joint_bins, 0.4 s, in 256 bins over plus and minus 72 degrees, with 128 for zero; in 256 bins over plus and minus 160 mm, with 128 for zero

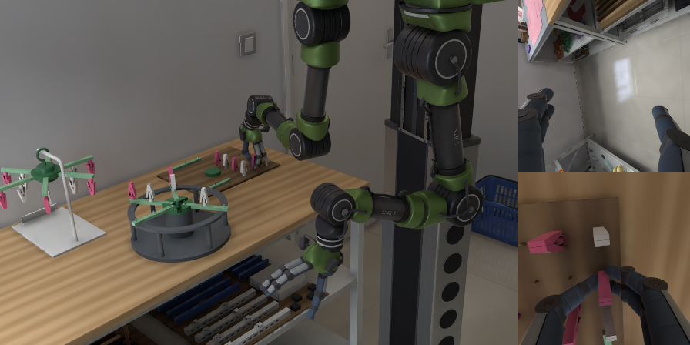R joints 91 6 93 11 -67 160, 86 -689 35, -4 9 -99, -31 95 10, 6, tips 0 -12 144, 12 11 146, -12 10 146. L joints 0 -20 130 0 -105 0, 431 220 124, 71 1 -71, -71 0 -71, 126, tips 0 75 145, 12 -74 147, -12 -74 147. Torso joints 695. Base. Camera 967 1251 955, -38 -83 -41, -90 44 -5

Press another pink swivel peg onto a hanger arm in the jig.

125 123 152 135 107 120 0 128 128 128 128 127 128 128 127 128 128 128 128 128 128 128 255 128 128 128 128 128 128 128 128 128 128 128 128 128
